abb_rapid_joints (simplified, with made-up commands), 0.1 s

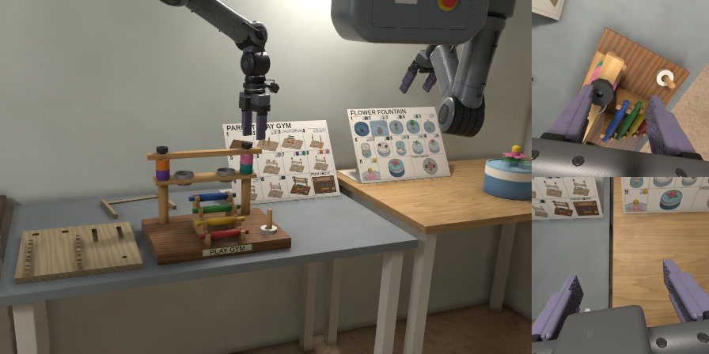R joints -6 -8 6 139 22 -107 -48, 408 -257 435, 47 17 -87, 34 -94 0, 94. L joints 85 56 -117 119 -63 -16 -95, 359 279 298, 1 -1 -100, -90 -44 0, 60. Torso joints 739. Base. Camera -1194 557 615, 94 -19 -28, -19 -98 3
T_ROB_R: MoveAbsJ [-5.9,-8.1,5.9,139.3,22.2,-107.0,-48.4], v10, fine, tool0;
T_ROB_R: g_MoveTo 94.0;
T_ROB_L: MoveAbsJ [85.5,56.3,-116.8,118.5,-63.1,-16.4,-95.1], v10, fine, tool0;
T_ROB_L: g_MoveTo 60.0;
Set_torso [738.8];
Set_base [0.0,0.0,0.0];

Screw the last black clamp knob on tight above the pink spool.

T_ROB_R: MoveAbsJ [-6.0,-8.2,6.0,139.2,22.3,-106.8,-48.6], v20, fine, tool0;
T_ROB_L: MoveAbsJ [84.1,53.9,-116.6,125.7,-65.0,-20.8,-86.0], v300, fine, tool0;
T_ROB_L: g_MoveTo 94.0;
Set_torso [740.2];
